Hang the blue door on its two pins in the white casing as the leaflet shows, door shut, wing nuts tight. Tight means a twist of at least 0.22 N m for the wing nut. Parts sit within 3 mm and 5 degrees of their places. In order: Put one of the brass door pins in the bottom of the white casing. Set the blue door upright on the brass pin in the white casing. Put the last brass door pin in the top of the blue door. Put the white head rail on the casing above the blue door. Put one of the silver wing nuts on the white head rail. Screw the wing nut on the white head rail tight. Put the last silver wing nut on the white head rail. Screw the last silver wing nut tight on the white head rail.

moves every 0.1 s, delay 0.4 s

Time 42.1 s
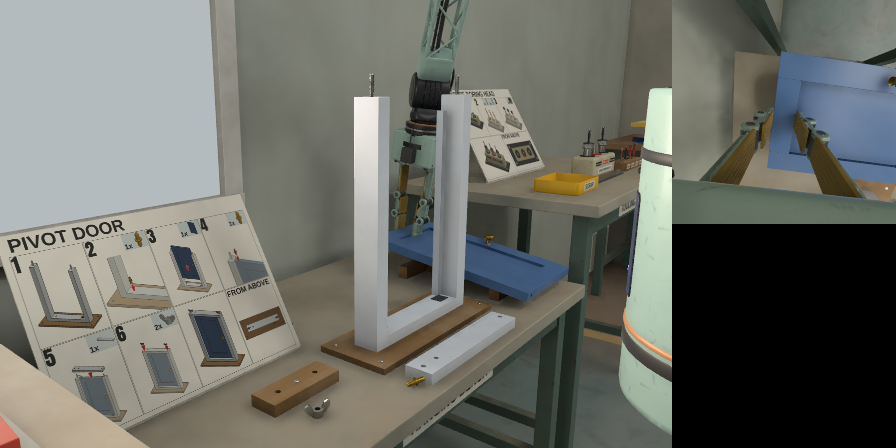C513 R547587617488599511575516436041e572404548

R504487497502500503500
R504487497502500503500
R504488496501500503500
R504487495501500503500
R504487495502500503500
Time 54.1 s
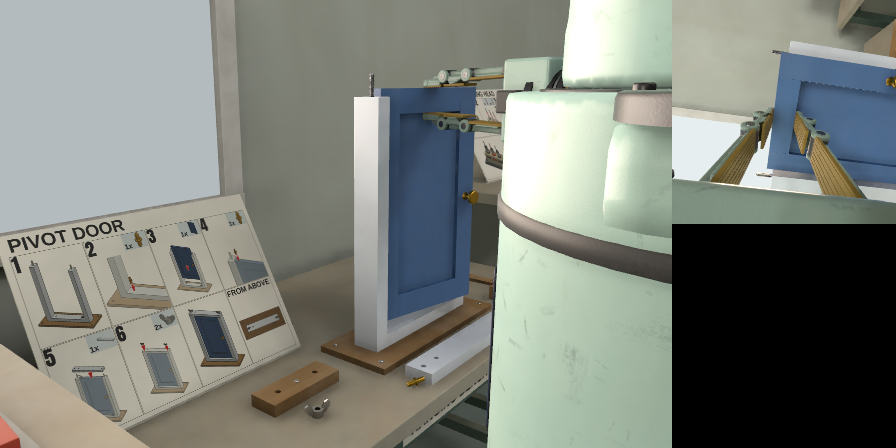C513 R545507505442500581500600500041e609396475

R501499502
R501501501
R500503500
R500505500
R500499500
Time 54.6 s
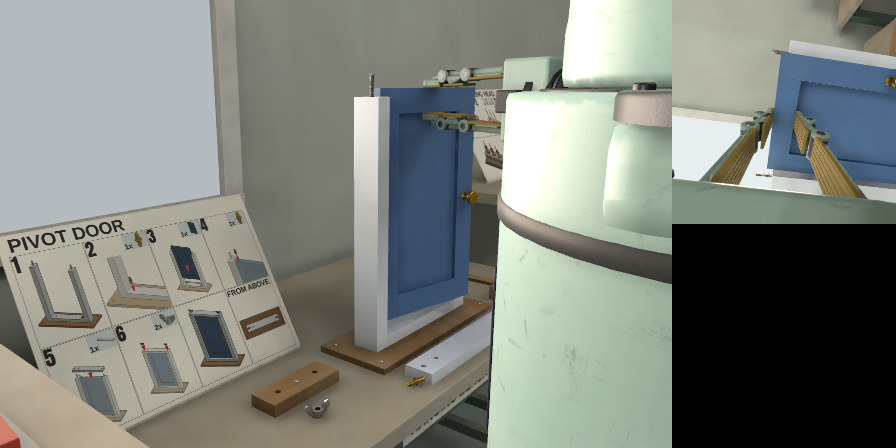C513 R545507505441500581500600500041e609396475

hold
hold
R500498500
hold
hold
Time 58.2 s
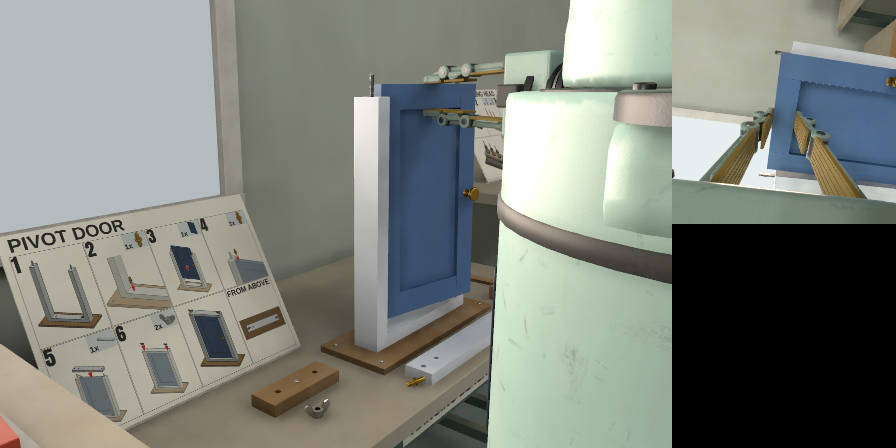C513 R545506505442501581501600499041e609394474

hold
hold
hold
R500498500501500501500
hold
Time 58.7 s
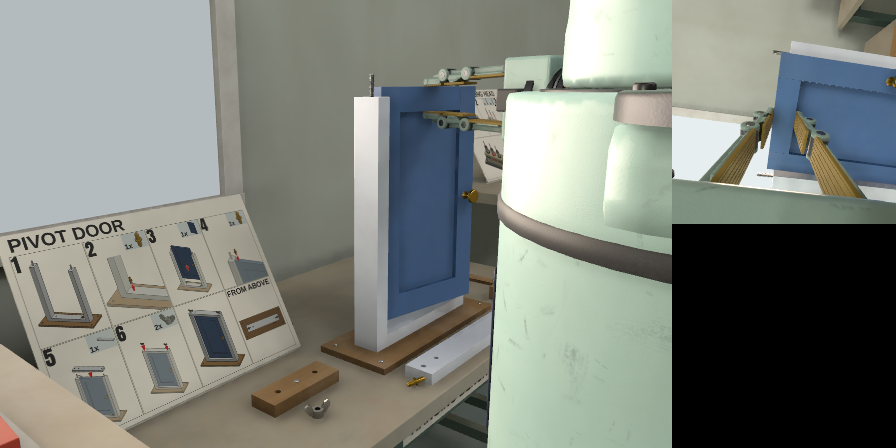C513 R545507505442501581501600500041e609395475

R500498499502500501500
R500499499
hold
R500501500
hold
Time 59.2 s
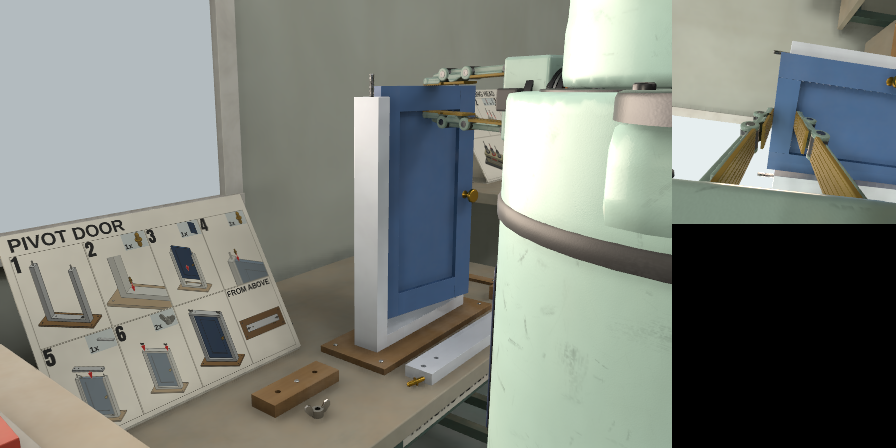C513 R545506505442500581500600500041e609396475

hold
hold
hold
R499499500
R499500500
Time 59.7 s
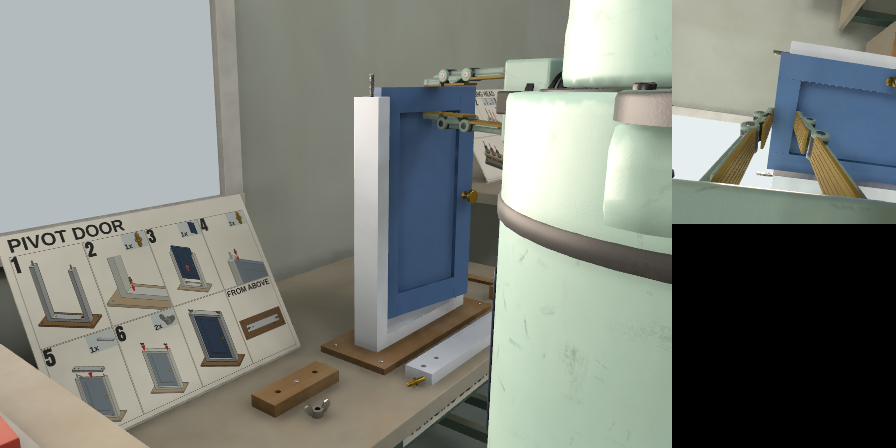C513 R545507505442499581500600501041e609397475

R499502500
R499504499
R500505499
R500504500
R500504500
hold
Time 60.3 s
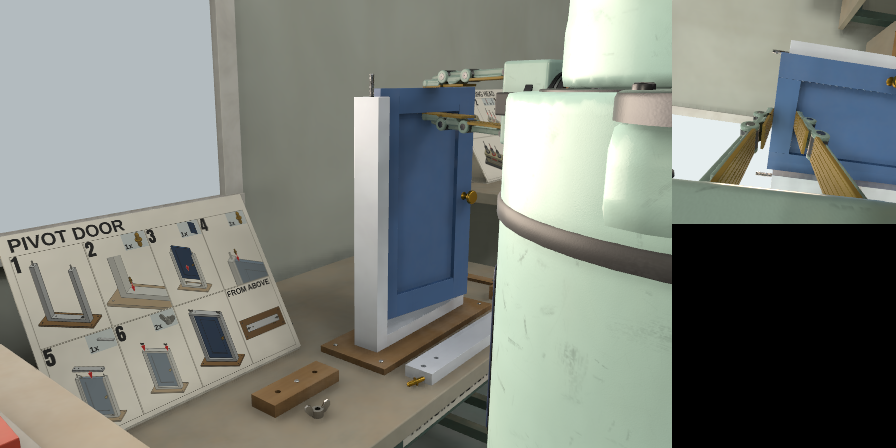C513 R544508505442499581500600501041e609399476

hold
hold
R499499502500498501500
R498499505501494501500
R497499508501490502500
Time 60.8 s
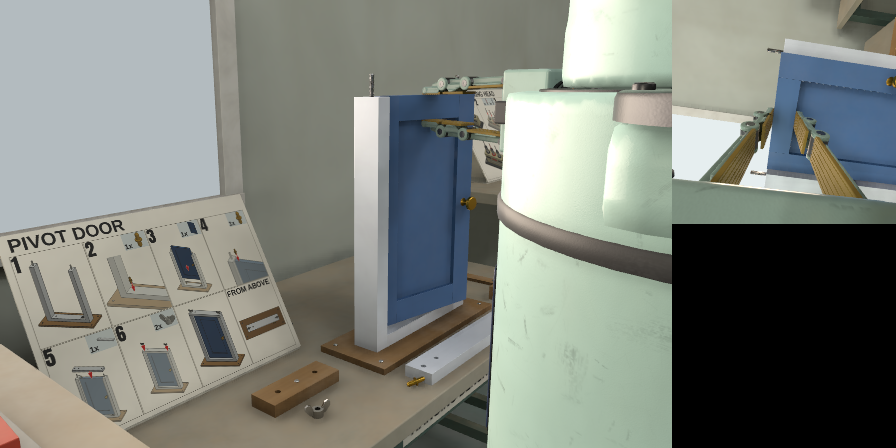C513 R544510504442499581500600501041e609402477

R497499509502488502500
R496499508502491501500
R497499506502494501500
R499500503
R499501501501500501500
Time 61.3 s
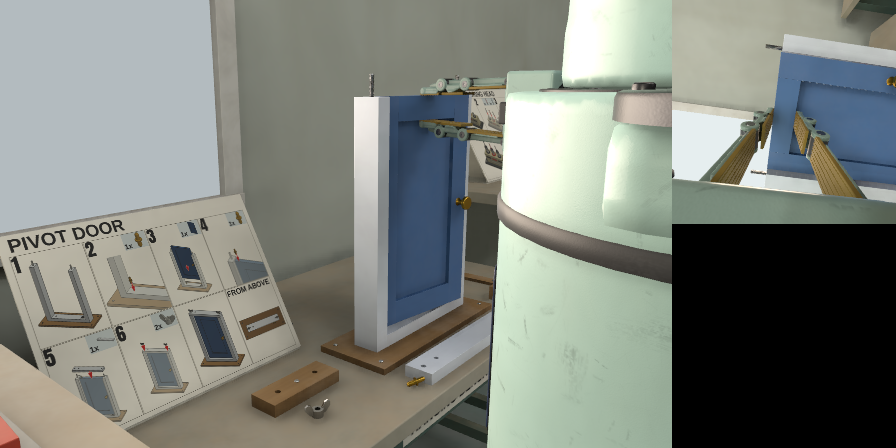C513 R544510506435498576498600501042e612399475

R500502500
R500501500
R500501500
hold
hold
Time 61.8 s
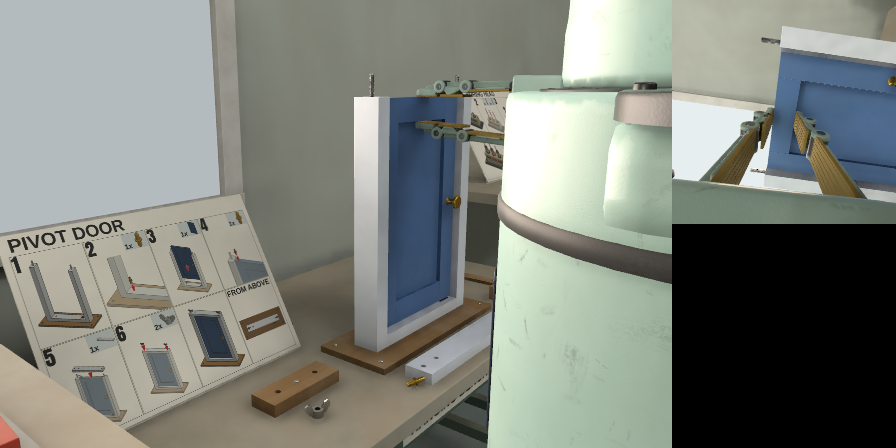C513 R542511509427497568498600502041e614398474

R500499500
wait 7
R500499500501500501515
R500501500500500500514
hold
R500502500
hold
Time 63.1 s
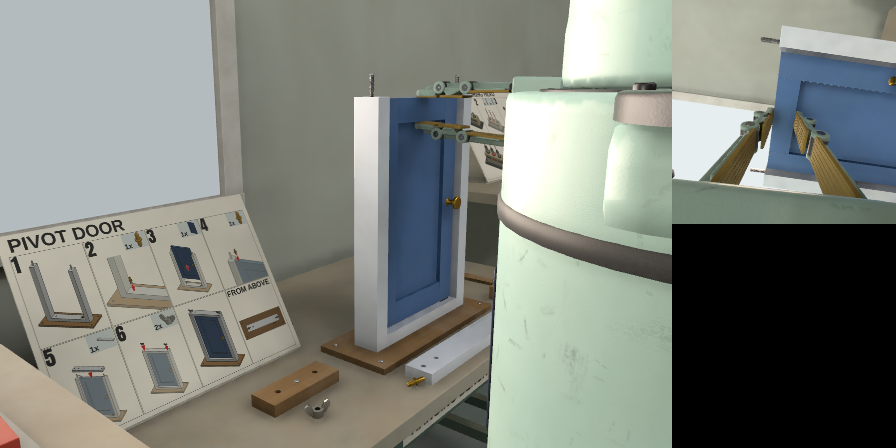C513 R542511509426496568497600502041e614399474

hold
hold
hold
hold
R499499500500499500500
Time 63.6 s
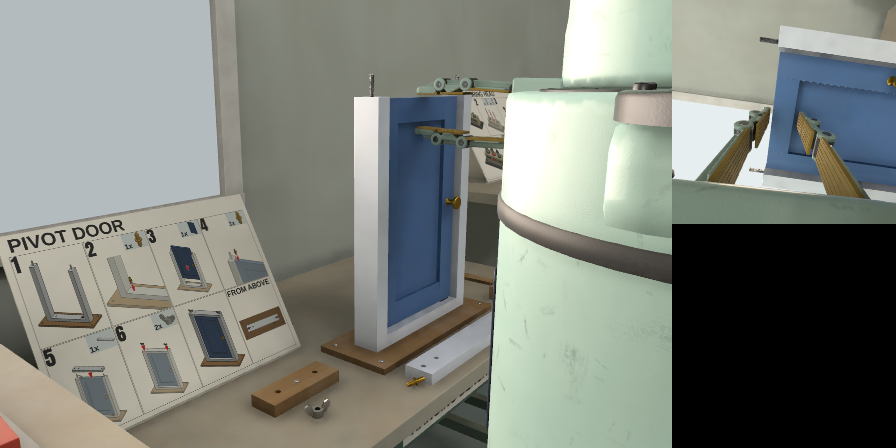C513 R542512509426497568497600502056e614399474

R499498500499498499500
R499498501498498498500
R500498501498498498500
hold
hold
hold
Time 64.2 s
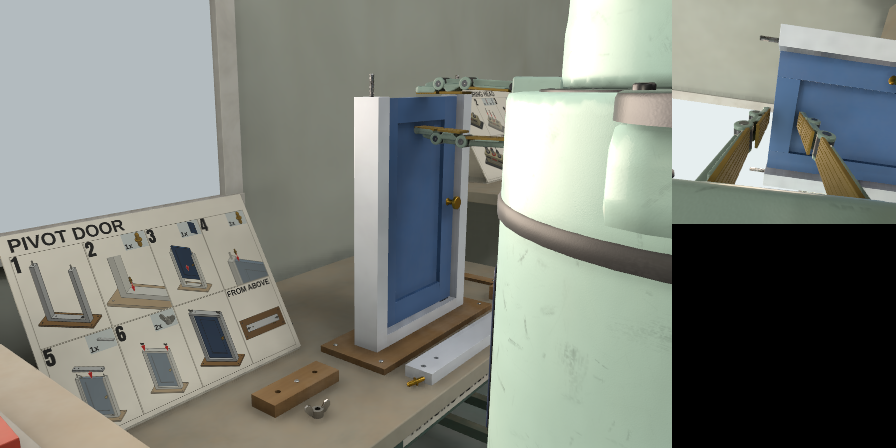C513 R542511509425498566498600501056e614397473

R500500499500500499460
R500500500500500500460
R500500500500500500460
R500500500500500500460
R500500500500500500490
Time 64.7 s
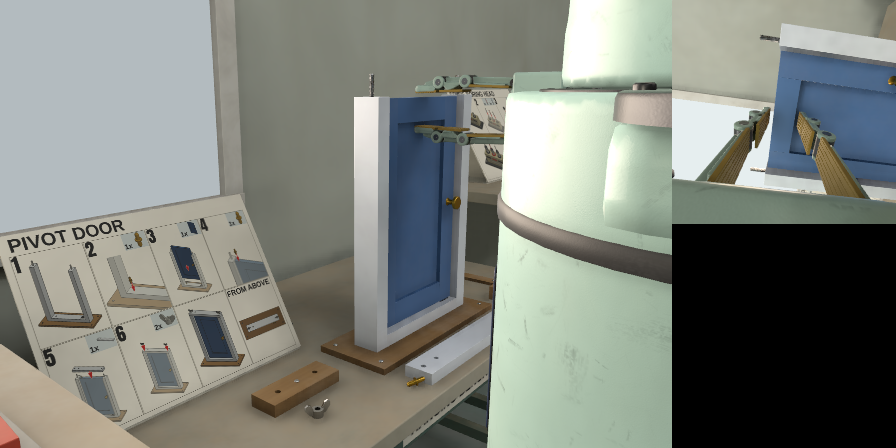C513 R542511509424500565499600500056e614395472

R500500500500500500490
R500500500500500500490
R500500500
hold
hold
hold
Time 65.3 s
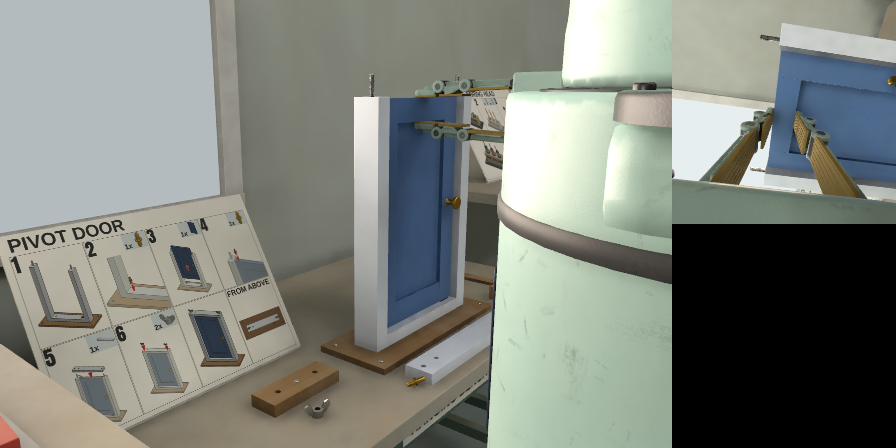C513 R542511509424500565500600500041e614395472

hold
R500497500
R500495500
R500494500
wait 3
R501500500502499501500
R501501499503499502500
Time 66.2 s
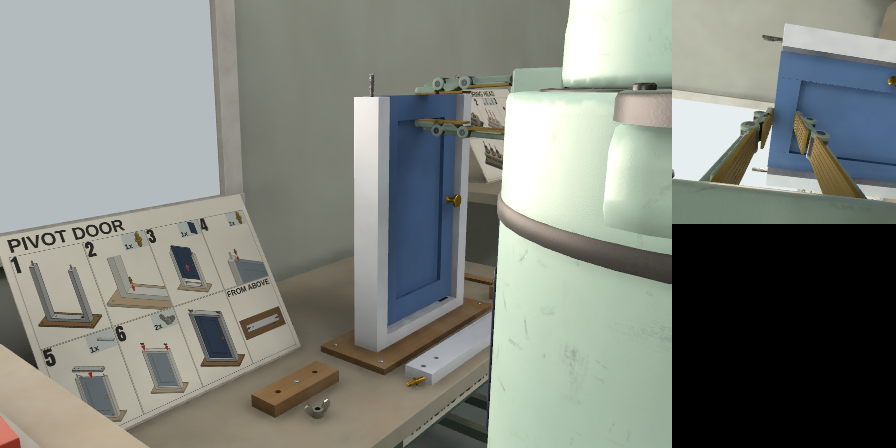C513 R542510509425500566500600500041e614394472

R501502499502499503500
R500501500
R499502500502500502500
R499502500
hold
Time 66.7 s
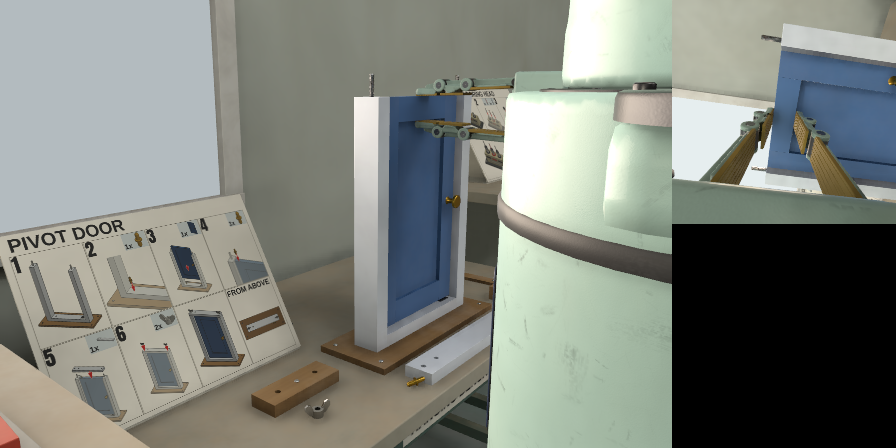C513 R542511509424498565499600501041e615396472

hold
R500501500500500501515
R500501500500500501514
hold
hold
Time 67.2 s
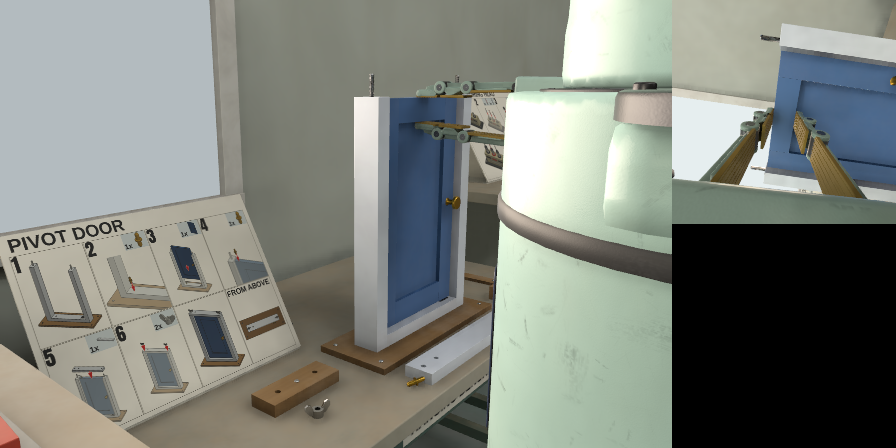C513 R542511509424497565498600502041e615398473

hold
hold
hold
hold
R503500498
R507500494
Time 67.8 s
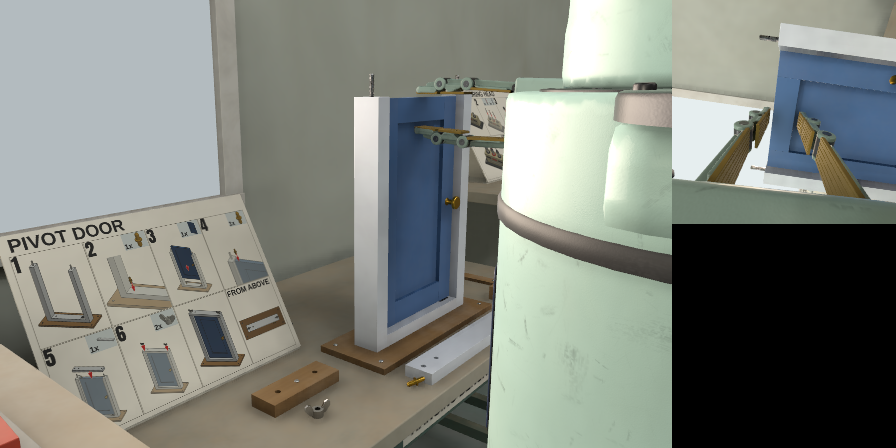C513 R542512509424496565497600502056e615399474

R512500490
R514501488
R514502488499499499500
R512503489497499498466
R509504491494499496500
R507505492492500495500
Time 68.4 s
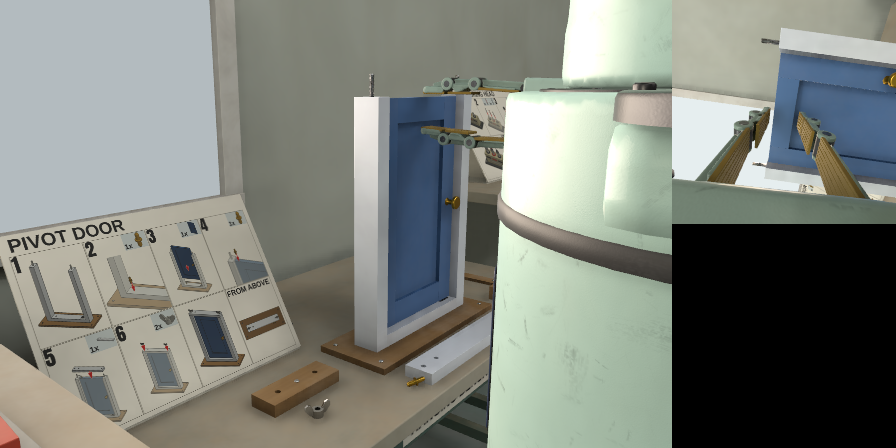C513 R546512505424496565497600502056e621399471

R505507493490500495500
R505508493489500494500
R504508493489499494500
R504508493489499494500
R504508493489500493500
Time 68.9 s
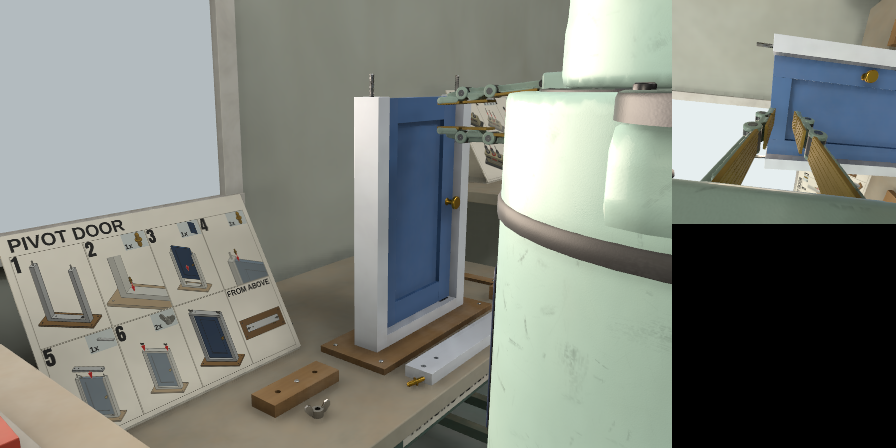C513 R551514501424507565502600492023e626393466

R503508493489500493500
R502509493489500493500
R503510494488499493500
R503509494488499493500
R503508494489499493500
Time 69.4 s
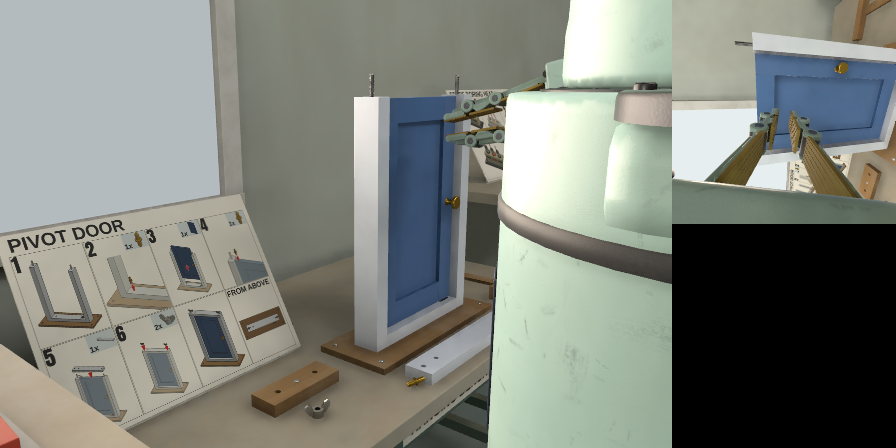C513 R553519497426526562511596474022e624380459

R502510495489499493500
R501510496489499493500
R501509496489499493500
R501509497489499492500
R501509497489499492500
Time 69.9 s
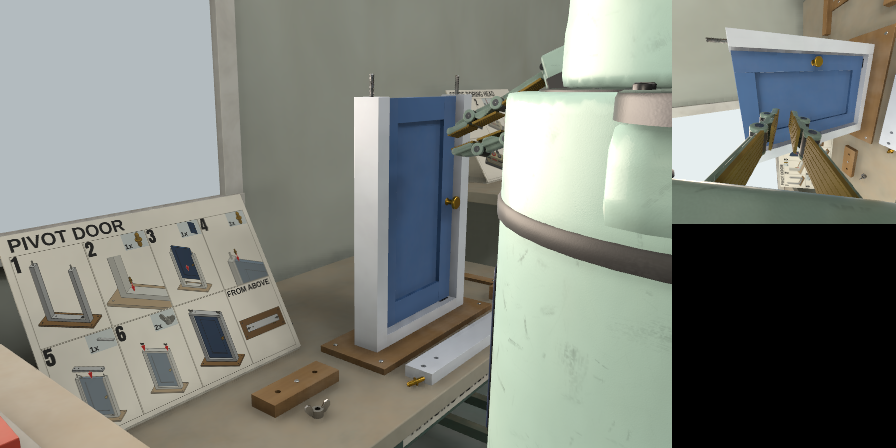C513 R555524494429544555521588457022e619369455

R500509498489500492500
R500508498489500492500
R498508497489500492500
R499508498489500492500
R499508498490500492500
